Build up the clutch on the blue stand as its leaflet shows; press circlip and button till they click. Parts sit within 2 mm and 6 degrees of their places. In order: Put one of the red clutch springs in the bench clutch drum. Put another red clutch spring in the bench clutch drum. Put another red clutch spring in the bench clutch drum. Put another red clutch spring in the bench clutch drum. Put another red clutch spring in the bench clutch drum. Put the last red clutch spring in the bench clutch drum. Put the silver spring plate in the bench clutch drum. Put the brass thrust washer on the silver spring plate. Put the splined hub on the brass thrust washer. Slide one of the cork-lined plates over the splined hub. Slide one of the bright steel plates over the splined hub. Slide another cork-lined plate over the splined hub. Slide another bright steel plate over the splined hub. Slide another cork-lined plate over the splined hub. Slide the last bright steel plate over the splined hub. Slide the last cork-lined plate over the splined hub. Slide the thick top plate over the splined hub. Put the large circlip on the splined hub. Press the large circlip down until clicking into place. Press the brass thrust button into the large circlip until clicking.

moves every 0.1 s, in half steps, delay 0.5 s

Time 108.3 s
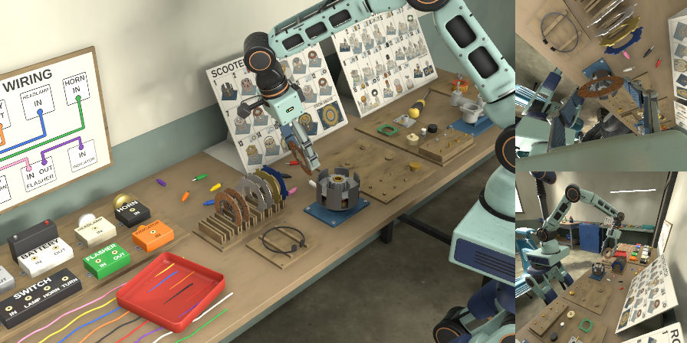C532 R518696584535593513460502592096e574597568

R505554502
R483550496
R478540494
R482530495501500502505
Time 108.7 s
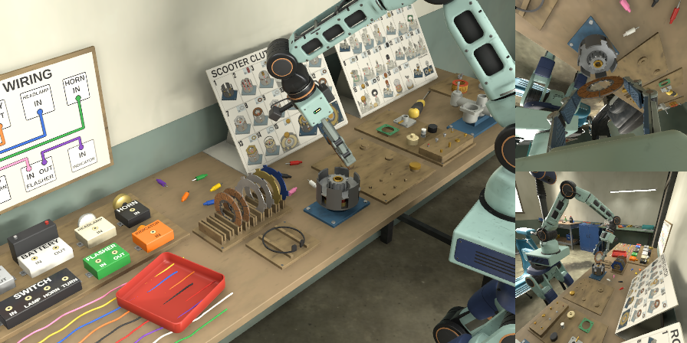C532 R540698591550585513473501596096e578594568

R486522497
R486508497
R485494496
R488490497
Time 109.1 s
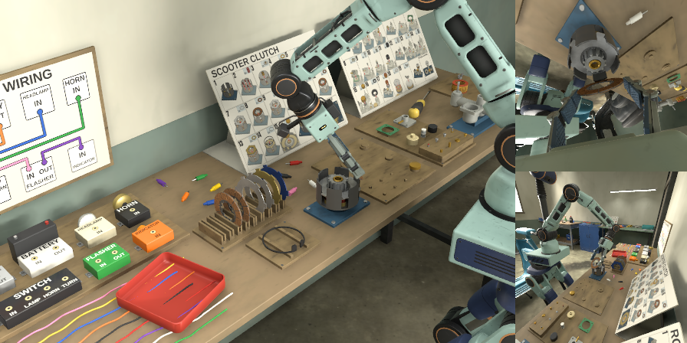C532 R544709592555582513477500597097e574599572

R492492497
hold
R498498501
hold
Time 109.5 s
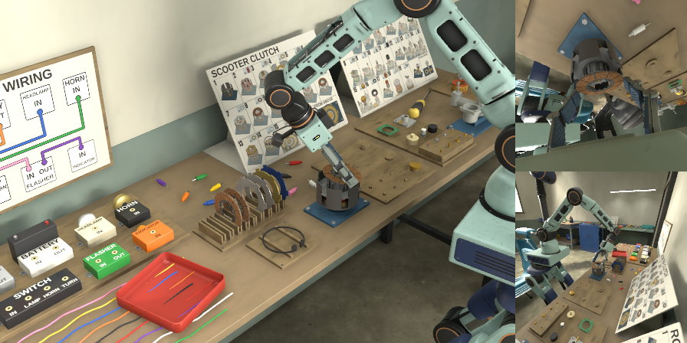C532 R540713592555582513477500597097e570602573

hold
hold
hold
hold
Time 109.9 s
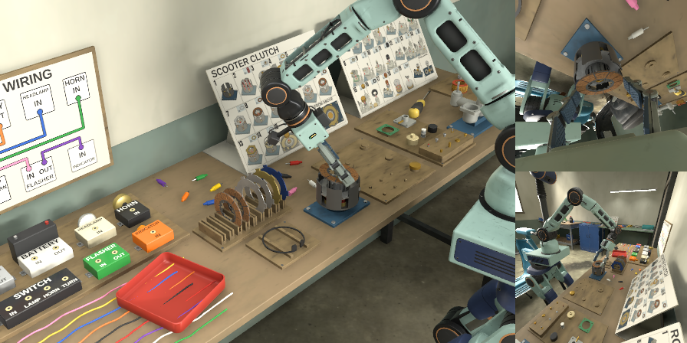C532 R538712591555583513477500597096e570602573

R502510499499500503500
R502520499
R500520500
R498514501
R497506499
R497502499
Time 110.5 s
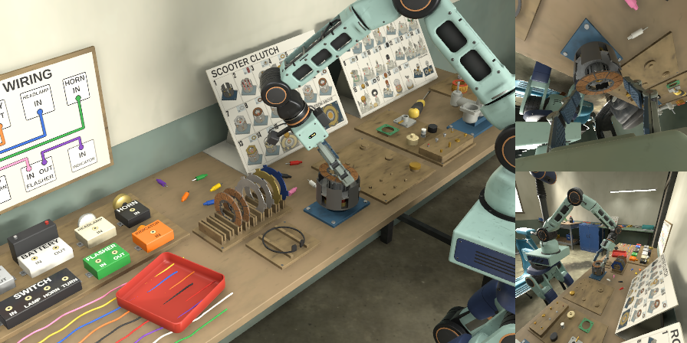C532 R538712591555583513477500597096e570602573

R497502497502500490500
R497504499505500481500
R496504500506500478500
R500504500505500481500
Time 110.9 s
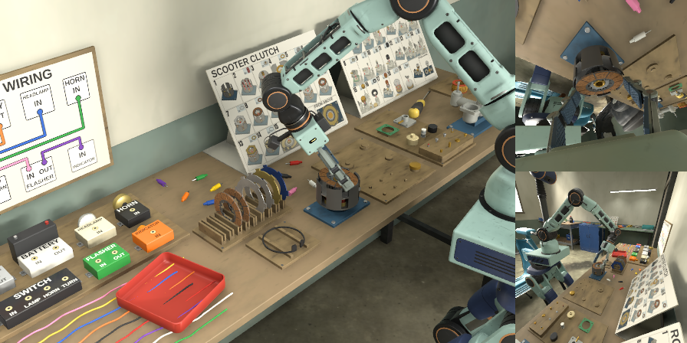C532 R538716591554583513477500597096e569604574

R500502500503500488500
R500502500503500492500
hold
hold
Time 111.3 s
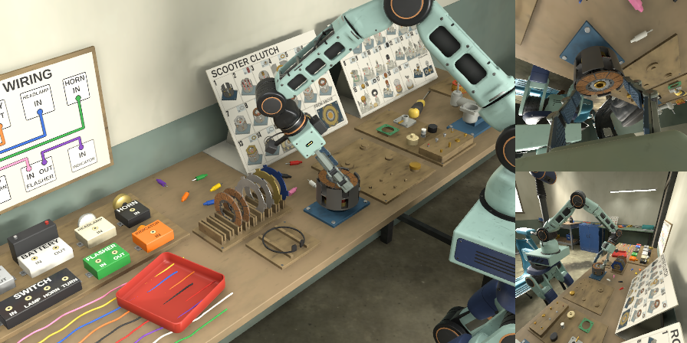C532 R538716591560579514477500597096e565608573

hold
R501498502500500500511
hold
R500498500
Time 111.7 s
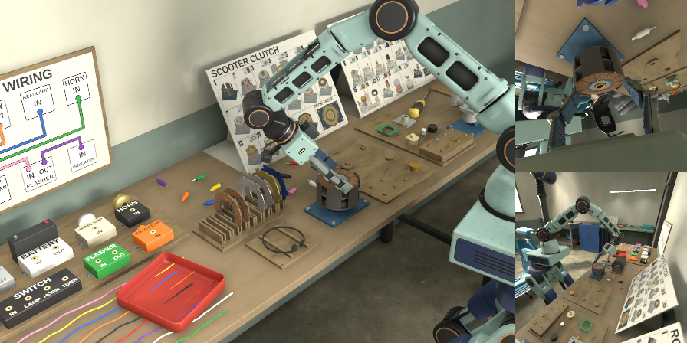C532 R537717591568572516477500597096e559614573

hold
hold
hold
hold
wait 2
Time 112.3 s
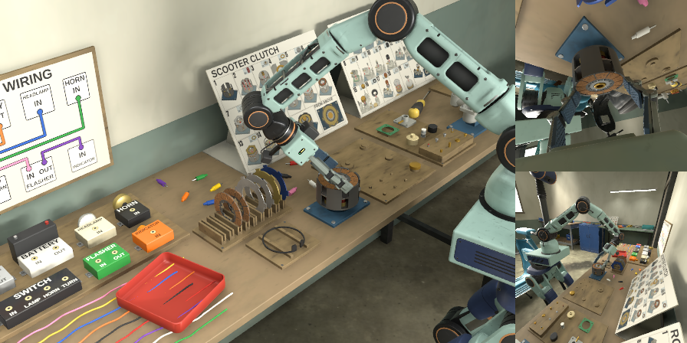C532 R538717591568571516477500597096e559614573

hold
R500480500499500503500
R497460499498496505524
R480448498492490512500
R459446496488486518500
R440462493488484523500
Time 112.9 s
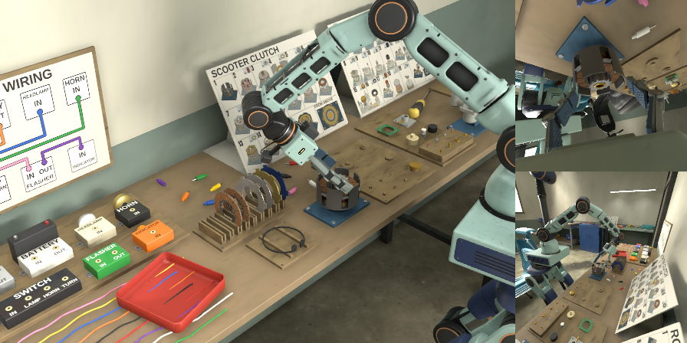C532 R538716591568571516477500597108e559614573

R428486490487482525500
R421498489485482526500
R422498490486482528500
R424498490486480528500
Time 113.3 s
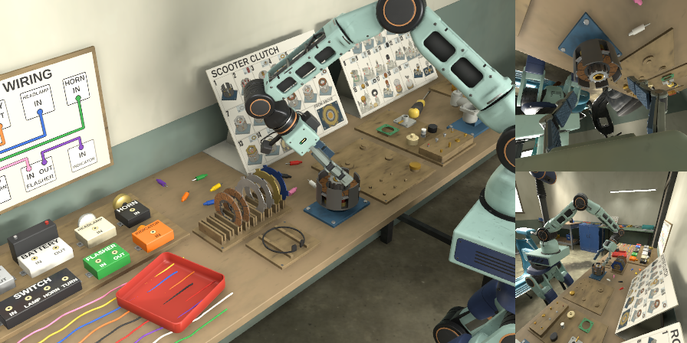C532 R536709591564575517473501596117e563608571

R421498489484480529500
R422500490486482528500e506506519
R424500490486482528500
R424500490486480528500
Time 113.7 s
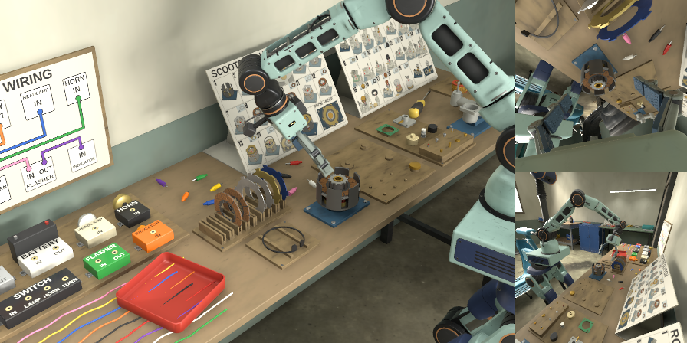C532 R521704589547587516460505592132e566605571

R429504492486482528500
R444520492488484523500
R463532494491488519500
R479532496493492514500
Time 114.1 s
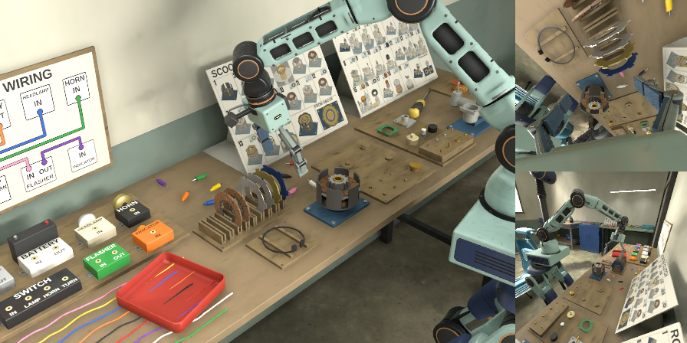C532 R504704586526596511446505584132e567605573

R493524499
R500514500499498503500
hold
hold
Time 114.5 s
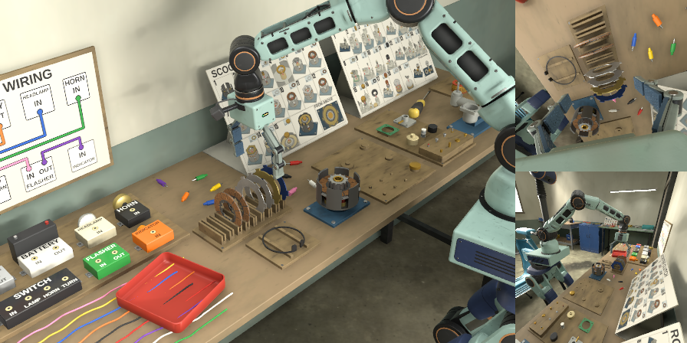C532 R489706584507600503434502575132e567608577

hold
hold
hold
hold
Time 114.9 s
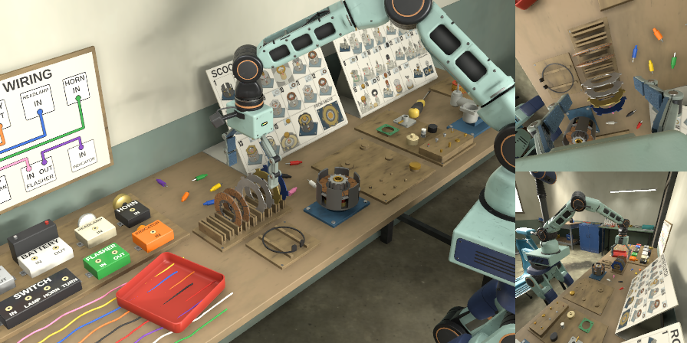C532 R486711584501600500431500573132e567610579

R500520500500500500492
R498540501
R498554501
R498554501
R502544499
R500526500
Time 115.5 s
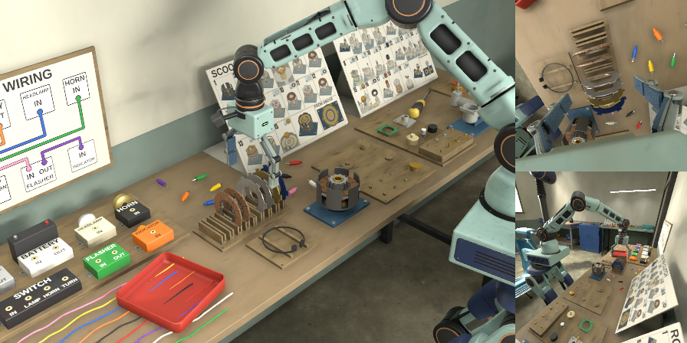C532 R486711584500600500431500573132e567609580

R500512500
hold
R500500500
R500500500500500500481
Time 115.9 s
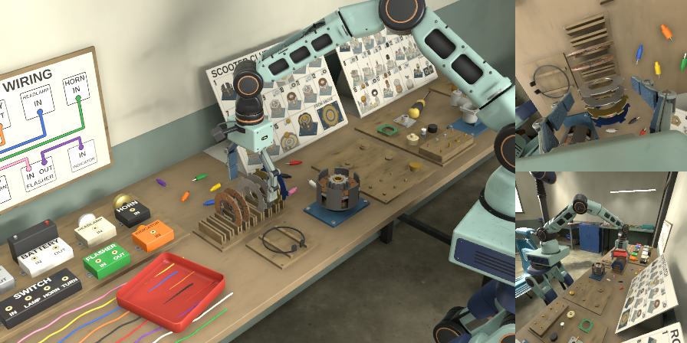C532 R486721584500600500431500573124e564614581

hold
hold
hold
hold
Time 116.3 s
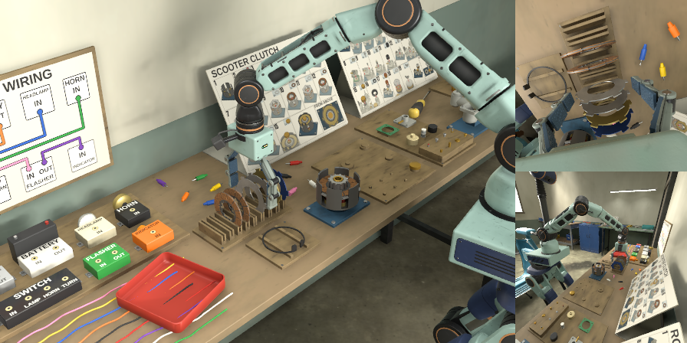C532 R486725584500600500431500573124e563615581

hold
hold
hold
R500478500
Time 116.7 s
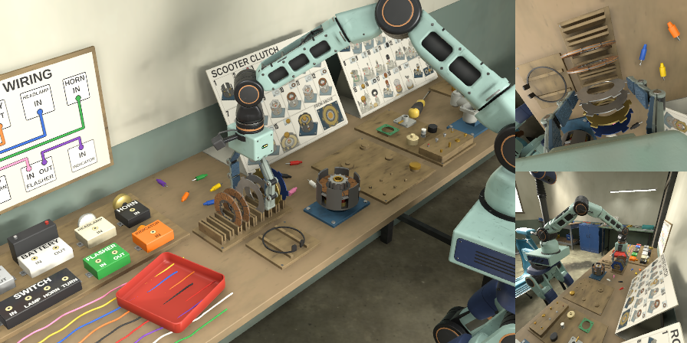C532 R486725584500600500431500573109e563615581

R500454500500502500500
R500424500501504497500
R503404501
R510394502502504495500
R524400505505508491500
R556436508508516483500e521470484
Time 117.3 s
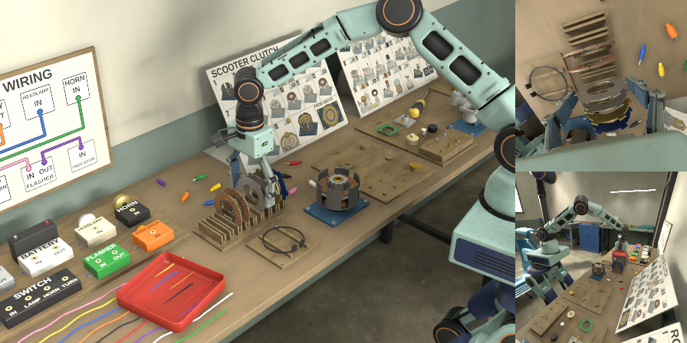C532 R486722584500600500431500573109e564614581

R589474514511522476500
R606498517514524472500
R609506516514524472500
R609510516514524472500
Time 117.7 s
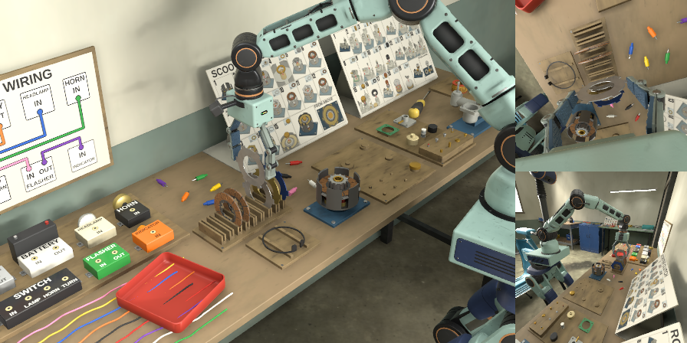C532 R487701584503600502434500575109e568607577

R611512515514524472500
R609512516514524472500
R609512516514524472500
R600520515512524473500
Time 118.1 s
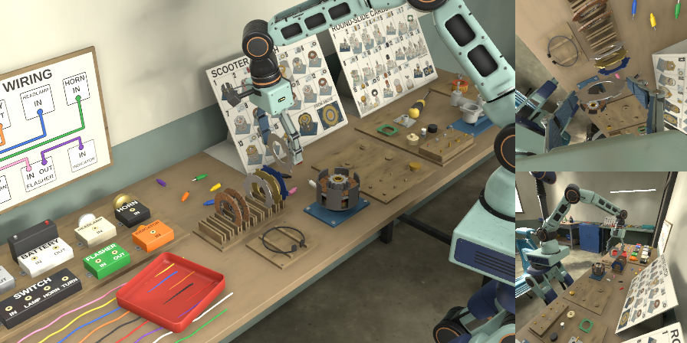C532 R507695587520598509447503585109e574599573

R588530512509522476500
R551546506506512484500
R512558502504504494500
R487554495
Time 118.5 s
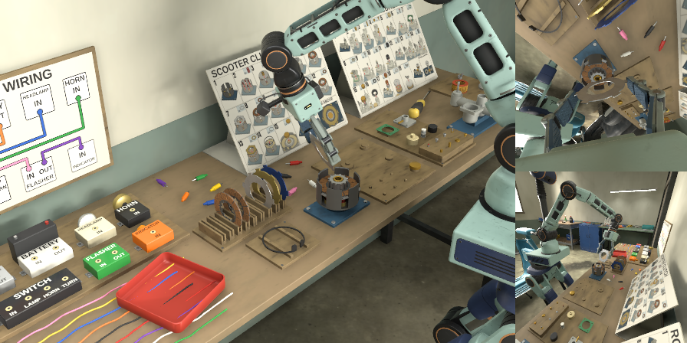C532 R530698591541590513464502593109e578595570

R478542494
R480532494e480524515
R486524497e488518512
R488508497
